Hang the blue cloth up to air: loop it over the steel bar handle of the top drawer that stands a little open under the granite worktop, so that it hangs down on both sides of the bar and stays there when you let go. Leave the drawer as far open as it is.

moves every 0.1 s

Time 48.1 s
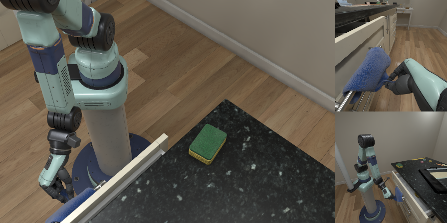C553 R426735354538582457425500434000t517538625i516553626m506545563r490543556l478542551e428602411

R491465513499499500500
R495460510
R499459506499498500500
R505460500499497499500
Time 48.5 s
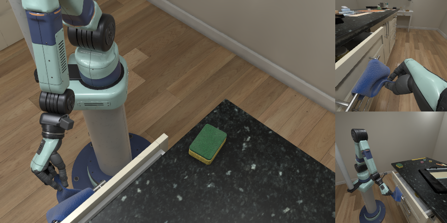C553 R425720358539581457426499433000t517538625i516553626m506545563r490543556l478542551e429591428

R509463494499497499500
R514467490499497498500
R516472488498497498500
R518481486498497498500
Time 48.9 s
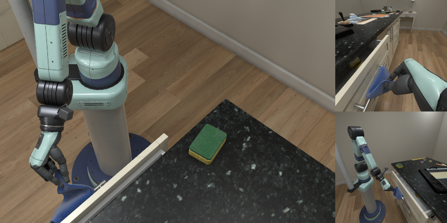C553 R430708354542580457429500430000t517538625i516553626m506545563r490543556l478542551e433586442

R518489485499497499500
R514498488
R508505495
R499512503
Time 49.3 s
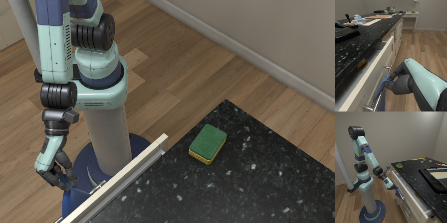C553 R434708351543579457430500429000t517538625i516553626m506545563r490543556l478542551e434586442

R493517509500501501500
R490522512501502501500
R490526512502502502500
R491528511502502502500
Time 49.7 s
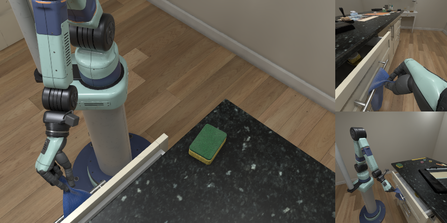C553 R431716355541581458429500430000t517538625i516553626m506545563r490543556l478542551e433588435

R493529509502502502500
R497529505501503501500
R501529501
R503526499
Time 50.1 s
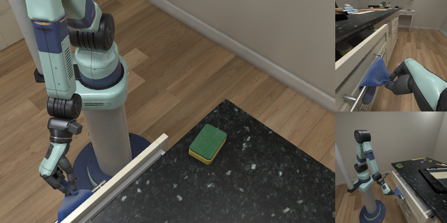C553 R430727356539582457427500432000t517538625i516553626m506545563r490543556l478542551e432594423

R504523498501501500500
R503517498
R503513498
R501507499
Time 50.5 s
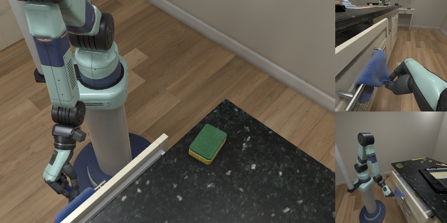C553 R431733356539582458426500433000t517538625i516553626m506545563r490543556l478542551e432599415

hold
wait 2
R500503500
R500507499500501500500e496506492
R500511497
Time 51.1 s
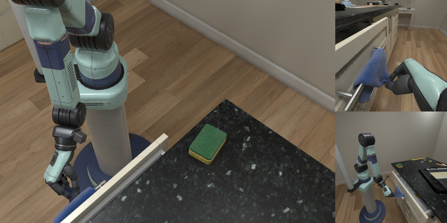C553 R431735356539582458426500433000t517538625i516553626m506545563r490543556l478542551e431600413

R500512496
R501512495
R503510495500501501500
R503508494
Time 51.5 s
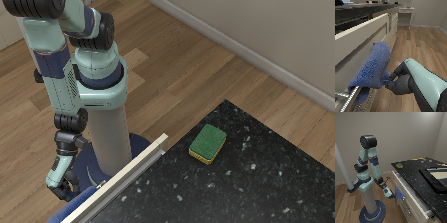C553 R432739354538582457425500433000t517538625i516553626m506545563r490543556l478542551e431604408

R503505495
hold
R501502499
R500501500
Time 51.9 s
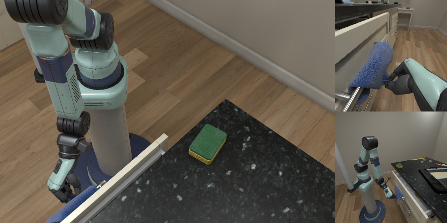C553 R432740353537582457425499434000t517538625i516553626m506545563r490543556l478542551e432606406

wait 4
Ri507467482
Rt501526488i505476488m500500502r500499502l500499501
Rt499505496i501500498m500499505r500499503l501498505
Rt498487499i499515500m500499509r500498508
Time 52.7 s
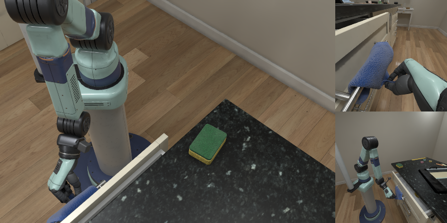C553 R432740353537582457425500434000t517537625i516554626m506545565r490542557l478541552e432606406

Rt498484499i499520500m500499505r500499505l501499507
Rt498482500i499519499m500500502
Rt499492500i499508499m500500502r500500502
Rt500499500i499500500
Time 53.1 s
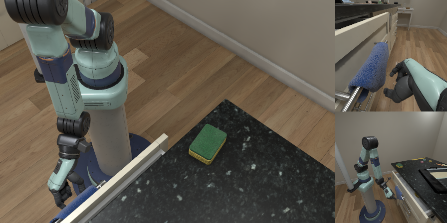C553 R432740353537582457425500434023t515521624i515574625m506544571r490541563l479539559e432606406

Rm500500504r500500502
Rm500500502r500500502
Ri500499500
hold
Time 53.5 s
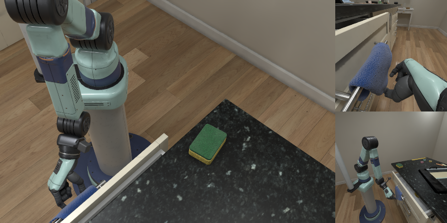C553 R432740353537582457425500434021t515522624i515572625m506544574r490541565l479540559e432606406

hold
hold
hold
hold
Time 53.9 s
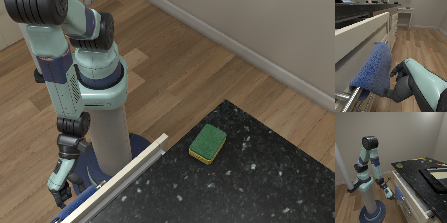C553 R432740353537582457425500434020t515522624i515572625m506544574r490541565l479540559e432606406

hold
hold
hold
hold
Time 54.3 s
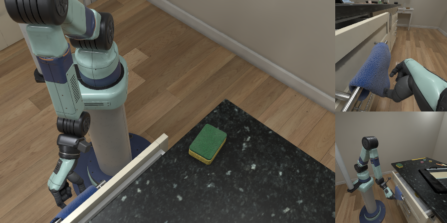C553 R432740353537582457425500434020t515522624i515572625m506544574r490541565l479540559e432606406

hold
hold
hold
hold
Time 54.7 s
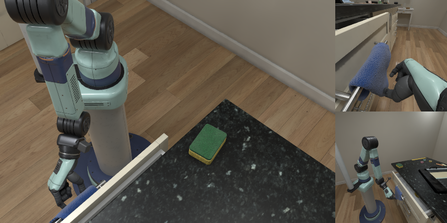C553 R432740353537582457425500434020t515522624i515572625m506544574r490541565l479540559e432606406

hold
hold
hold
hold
